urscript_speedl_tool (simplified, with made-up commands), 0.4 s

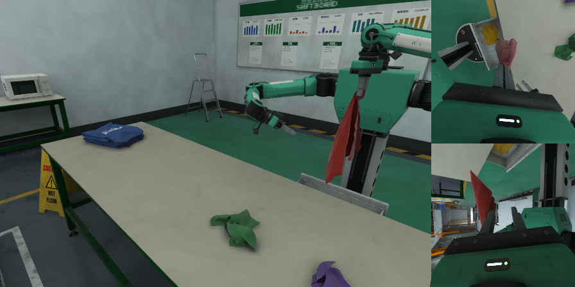R 362 381 1101, 86 48 -19, 14 15 98, 37. L 569 172 968, 1 100 0, -93 1 -37, 2. Base. Camera 1459, 0 37 93, 100 0 0

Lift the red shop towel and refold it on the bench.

right: speedl(in_tool([0.084, -0.026, 0.085, 0.21, -0.54, 0.29]), a=5)
right: rq_move(162)
left: speedl(in_tool([0.000, 0.000, 0.000, 0.00, 0.00, 0.00]), a=5)
left: rq_move(254)
set_base([0.000, 0.000, 0.000])
